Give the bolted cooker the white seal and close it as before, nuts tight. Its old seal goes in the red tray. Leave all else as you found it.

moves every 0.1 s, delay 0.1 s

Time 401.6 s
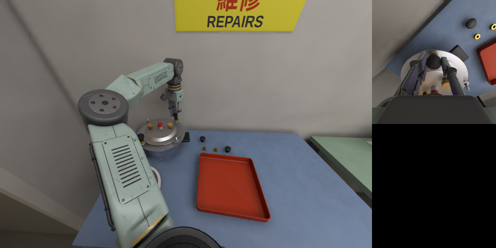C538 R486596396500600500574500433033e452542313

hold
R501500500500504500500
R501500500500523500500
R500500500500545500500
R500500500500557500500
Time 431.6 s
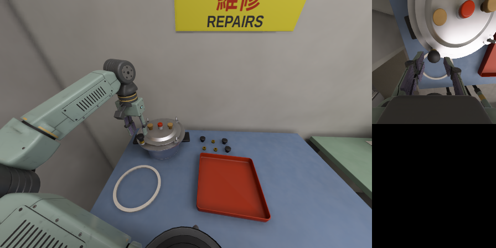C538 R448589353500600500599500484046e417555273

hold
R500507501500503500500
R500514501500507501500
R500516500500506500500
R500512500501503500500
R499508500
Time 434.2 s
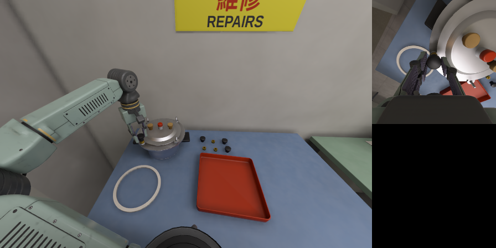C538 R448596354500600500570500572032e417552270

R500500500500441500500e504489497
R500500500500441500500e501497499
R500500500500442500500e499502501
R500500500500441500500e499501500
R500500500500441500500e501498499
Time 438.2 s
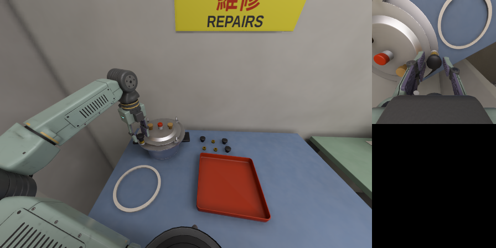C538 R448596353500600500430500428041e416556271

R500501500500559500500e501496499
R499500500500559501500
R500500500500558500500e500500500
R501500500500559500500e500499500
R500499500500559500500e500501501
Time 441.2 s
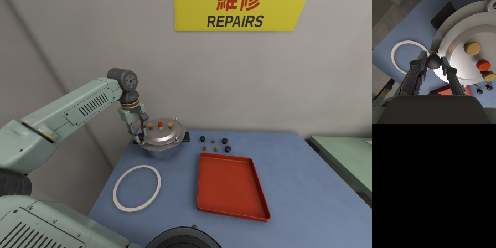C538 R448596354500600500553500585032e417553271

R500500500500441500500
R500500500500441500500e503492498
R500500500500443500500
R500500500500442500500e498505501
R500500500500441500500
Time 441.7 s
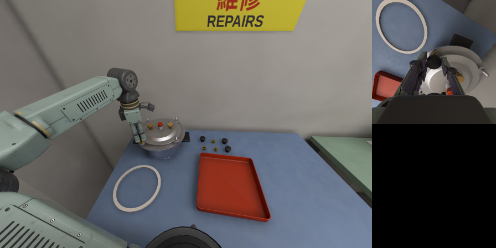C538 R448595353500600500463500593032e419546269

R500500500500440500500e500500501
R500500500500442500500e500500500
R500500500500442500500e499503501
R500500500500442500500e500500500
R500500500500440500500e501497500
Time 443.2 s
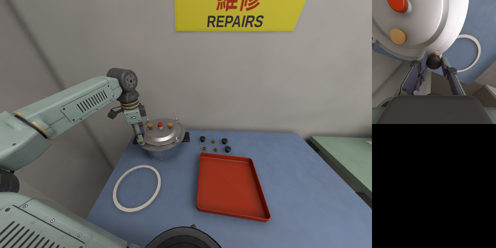C538 R448595353500600500536500407032e419546269

R499500500500465500500
hold
hold
hold
R500500500500500501510
R500500500500500501509
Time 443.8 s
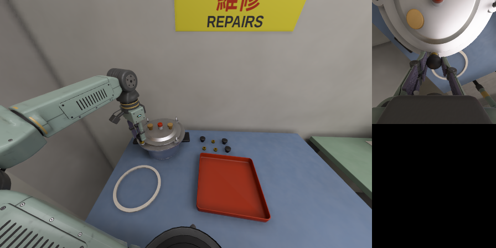C538 R448596353500600500578500437032e421542267

hold
hold
R500500500500513500500
R500500500500535500500
R500501500500552500500
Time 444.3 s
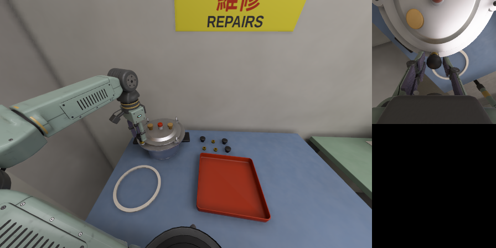C538 R448596353499600500577501437041e421542268

R500501500499557500500
R500500500499558500500
R500500500500559500500e494520506
R500500500500558500500
R500500500500558500500
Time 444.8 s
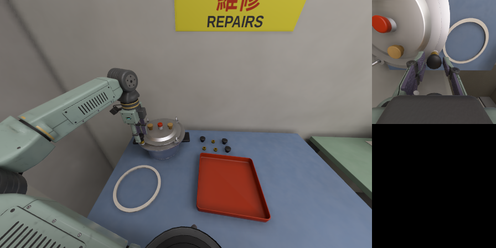C538 R448596353500600500485500401041e418551270

R500500500500559500500e499506503
R500500500500559500500e500501501
R500500500500559500500e500499500
R500500500500558500500e500499499
R500501500500559500500
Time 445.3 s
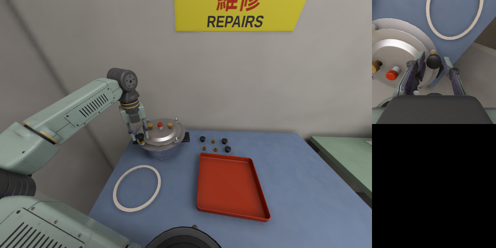C538 R448596354500600500407500462041e417555271

R500500500500559500500e501498501
R500500500500558500500e501497500
R500499500500559500500
R500500500500559500500e500500500
R500501500500559500500
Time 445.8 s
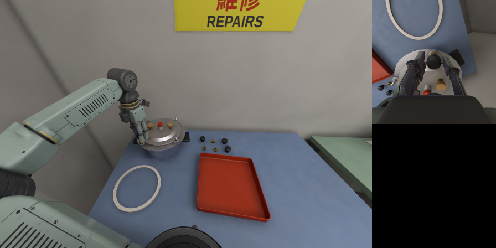C538 R448595353500600500421500561041e416556272

R500500499500558501500e501495498
R500500500500559500500e501498500
R499499501500559500500
R500500500500559500500e500500500
R500501500500558500500e500499500
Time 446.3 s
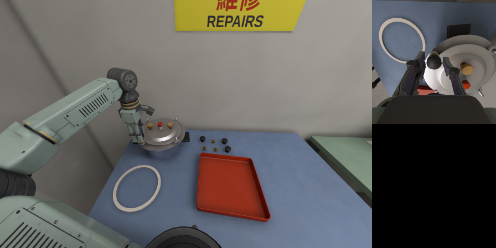C538 R448595354500600500514500599041e416556272

R500500499500559500500e500499500
R500500500499546500500e501495499
R500500500500525500500
hold
R500500500500500500500
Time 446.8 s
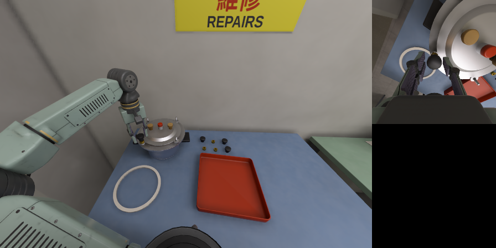C538 R448596353500600500583500556041e417554271

R500500501500499500482
R500500500500500500500
hold
hold
hold
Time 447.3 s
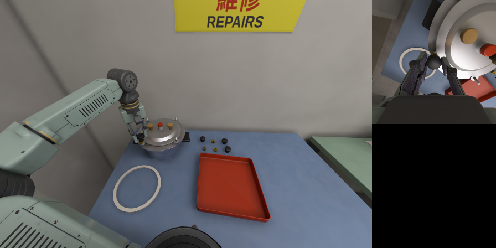C538 R448596354500600500583500556033e417554271

R500500500
hold
hold
R500500500500487500500
R500500500500465500500
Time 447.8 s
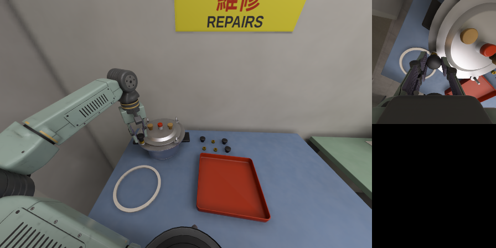C538 R448596354500600500583500556032e417554271

R500500500500449500500
R500500500500443500500e507479494
R500500500500442500500
R500500500500441500500e503493498
R500500500500441500500e500499500
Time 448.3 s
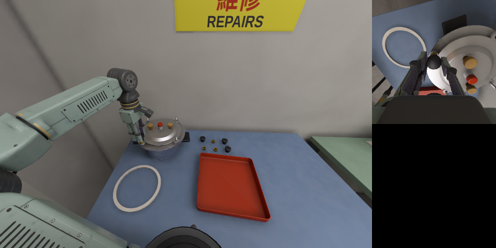C538 R448595354500600500514500599032e419546269

R500500500500440500500e498505502
R500500500500442500500
R500500500500441500500e500501500
R500500500500441500500e501498500
R500500500500441500500e499503501
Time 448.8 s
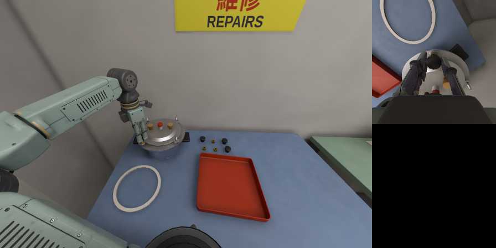C538 R448596353500600500422500563032e419546269

R500500500500442500500e500500500
R500500501500440500500e500500500
R500500501500441500500e500499500
R500500501500441500500e499502500
R500500501500441500500e499502500
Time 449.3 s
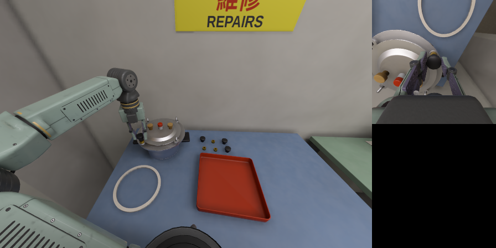C538 R448596353500600500407500464032e419546269

R500500501500441500500e500501500
R500500501500441500500e500501500
R500500500500442500500e501497499
R499500500500441500500e499501500
R499500500500442501500
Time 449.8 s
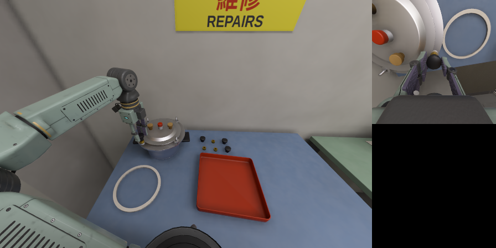C538 R448595353500600500485500401032e419546269

R499500500500442501500e504491498
R499500500500441500500e502496499
R499500500500454500500e500501500
R499500500500475501500
hold
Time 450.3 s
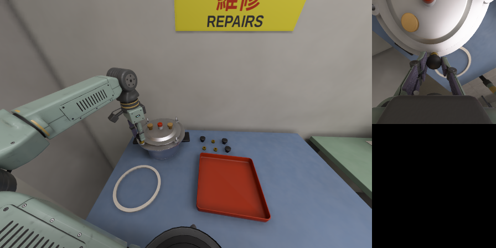C538 R448595353500600500574500432032e420544268

R499500500500499500500
hold
R499500500500500501510
R499500500500500500509
R500500500
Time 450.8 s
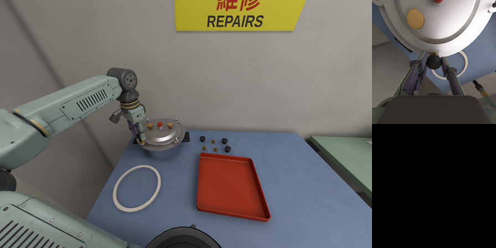C538 R448595353500600500578500438034e420544268

R500500500500501500500
R501500500500512500500
R501500500500532500500
R500500500500548500500
R500500500500554500500
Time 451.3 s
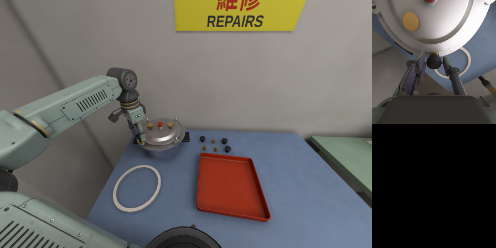C538 R448595354500600500564500424041e419546269

R500500500500555500500
R500501500500554500500e495518506
R500500500500555501500
R500500500500554500500e499505502
R500500500500555500500e500500500
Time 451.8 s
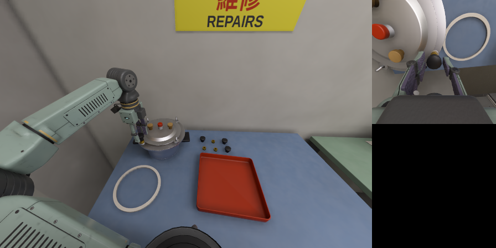C538 R448595353500600500474500403041e417555271

R500500500500555500500
R500500500500553500500e500499500
R500501500500554500500
R500500500500554500500e500498498
R500500500500554500500e501496499
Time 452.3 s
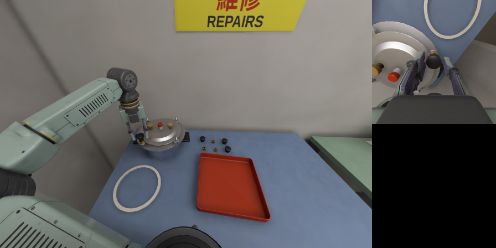C538 R448595353500600500405500467041e417555271

R500499500500555501500
R500500500500554500500e499504501
R500501500500555500500e500500500
R499500500500555500500
R500500500500555500500e501497499
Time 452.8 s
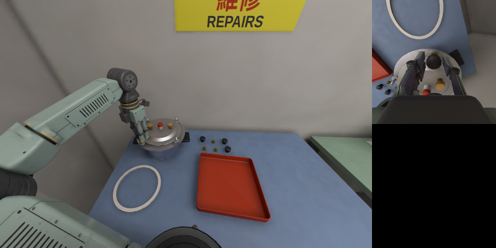C538 R448596354500600500414500551041e417555271

R500500500499554500500e501497500
R500500500500555500500
R501500500500554500500e500498499
R500501500500554500500
R500499500500554500500e501497500
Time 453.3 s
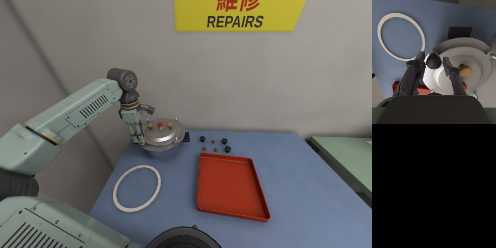C538 R448596353500600500504500600041e417556271

R500500500500555500500e501497499
R499500500500555500500
R500500500500542500500
R500500500500522500500
R500500500
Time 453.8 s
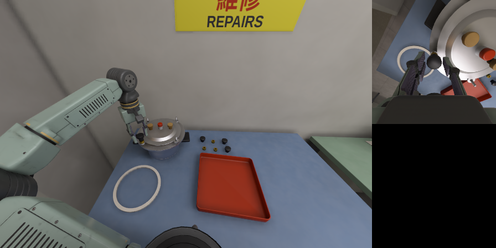C538 R448595354500600500581500559041e416556272

R500500500500501500500
R500500500500500500482
hold
hold
hold
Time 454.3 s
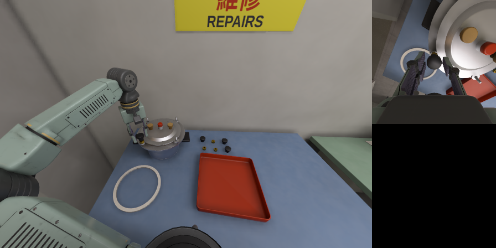C538 R448595353500600500584500554038e416557272

hold
hold
hold
hold
R500500500500488500500
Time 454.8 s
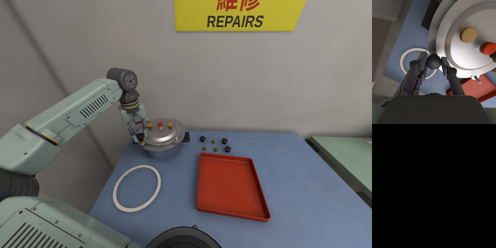C538 R448595353500600500584500554032e416557272

R500500500500466500500
R500500500500449500500
R500500500500442500500e505480494
R500500500500442500500
R500500500500441500500
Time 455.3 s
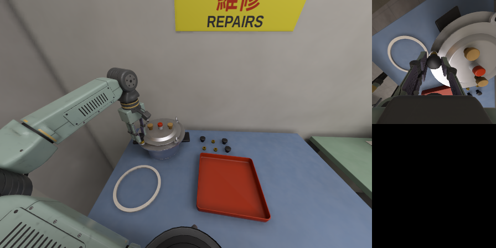C538 R448595354500600500539500592032e417552270

R500500500500443500500e504488496
R500500500500442500500e501497498
R500500500500442500500e500501500
R500500500500442500500e499502500
R500500500500442500500
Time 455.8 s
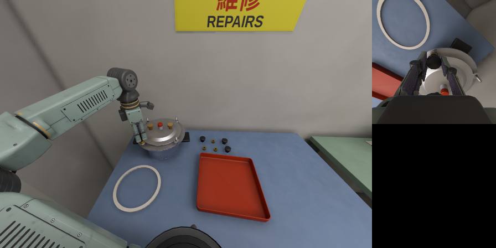C538 R448595353500600500440500580032e419547269

R500500500500442500500e500500500
R500500500500443500500
R500500500500442500500e499503500
R500500500500442500500e500500500
R500500500500443500500e498504501
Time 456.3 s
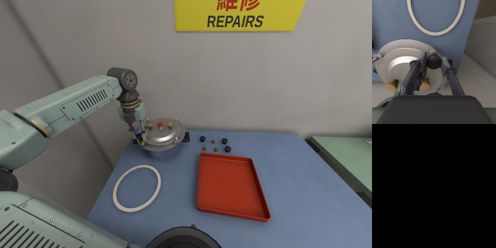C538 R448595353500600500400500500032e420546269

R500500500500442501500e500499500
R500500500500443500500e501498500
R500500500500442500500e501498499
R500500500500441501500e500501500
R500500500500442501500e499502501
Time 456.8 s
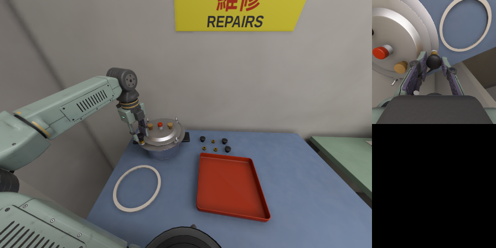C538 R448595353500600500457500410032e419546269

R500500500500442500500
R500499500500455500500e500499500
R500497500500477501500e498507503
R499496500
R499496500500499500500
